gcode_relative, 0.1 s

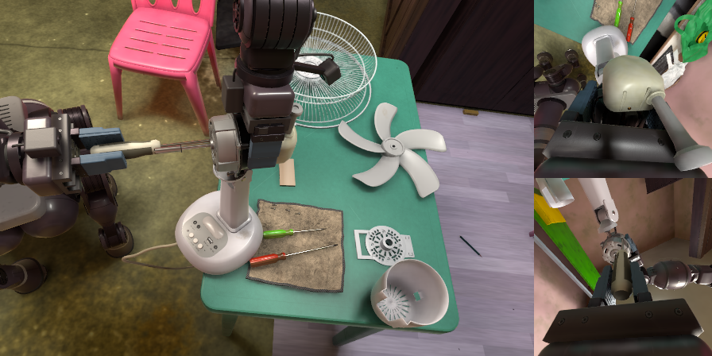R 462 336 1033, 20 98 -5, -97 21 16, 25. L 531 517 1053, 20 -14 -97, 96 -19 22, 74. Camera 788 368 1447, -42 30 -86, 43 90 10

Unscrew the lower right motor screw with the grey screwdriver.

T1 G91 G1 X0.5 Y0.1 Z0.1 A2.3 B11.7 C-0.3 S0.0
T2 G91 G1 X-0.3 Y1.1 Z0.3 A0.0 B0.0 C0.0 S65.0
